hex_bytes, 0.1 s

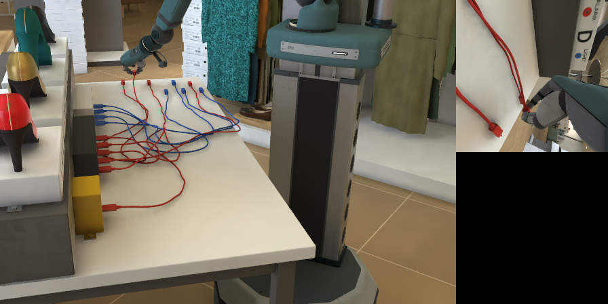R -333 573 1989, -5 72 69, -99 7 -15, 2, tips 15 34 124, 16 58 125, 7 44 68. Base. Camera 628, 1 41 91, 100 -2 0

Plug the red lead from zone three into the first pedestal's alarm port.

8157F86CC7EC7F37CCFF180081A7F380E7E57F2800800800800800800
